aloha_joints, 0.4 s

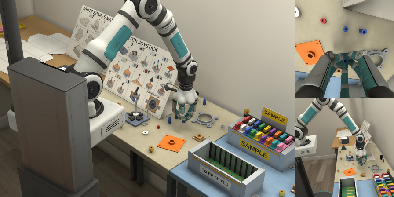R joints 15 43 107 0 30 38, 551 -129 863, 0 0 -100, 61 -79 0, 8, tips 0 -13 146, 14 -4 144, 8 9 147, -6 8 146, -11 -3 146. Torso joints 746. Base. Camera -980 -1042 2034, 69 50 -52, 59 -81 0
[0.257, 0.746, 1.868, 0.000, 0.525, 0.661, 0.05, 0.000, -0.013, 0.146, 0.014, -0.004, 0.144, 0.008, 0.009, 0.147, -0.006, 0.008, 0.146, -0.011, -0.003, 0.146, 0.746, 0.000, 0.000, 0.000]

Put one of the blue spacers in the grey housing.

[0.082, 0.608, 1.997, -0.007, 0.533, 0.604, 0.00, 0.000, -0.003, 0.141, 0.005, -0.002, 0.139, -0.003, -0.002, 0.138, 0.002, -0.003, 0.138, 0.002, 0.000, 0.139, 0.746, 0.000, 0.000, 0.000]
